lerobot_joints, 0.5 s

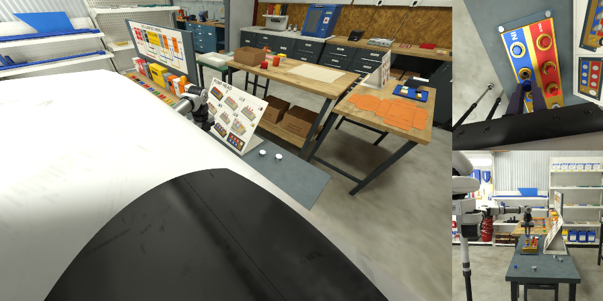R joints -102 98 94 76 81 88 116, 512 544 123, 1 0 -100, 100 1 1, 15. Torso joints 669. Base. Head 48 46. Camera 224 60 612, 47 52 -72, 75 -67 0
{"j1.pos": -101.8, "j2.pos": 98.5, "j3.pos": 93.5, "j4.pos": 76.3, "j5.pos": 80.7, "j6.pos": 88.2, "j7.pos": 115.6, "grip.pos": 14, "t1.pos": 668.6, "forward.pos": 0.0, "left.pos": 0.0, "turn_left.pos": 0.0, "pan.pos": 48.3, "tilt.pos": 45.6}

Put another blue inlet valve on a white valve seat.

{"j1.pos": -101.9, "j2.pos": 97.4, "j3.pos": 94.4, "j4.pos": 75.8, "j5.pos": 81.8, "j6.pos": 87.1, "j7.pos": 116.3, "grip.pos": 9, "t1.pos": 668.7, "forward.pos": -0.1, "left.pos": 0.2, "turn_left.pos": 0.0, "pan.pos": 48.2, "tilt.pos": 45.7}
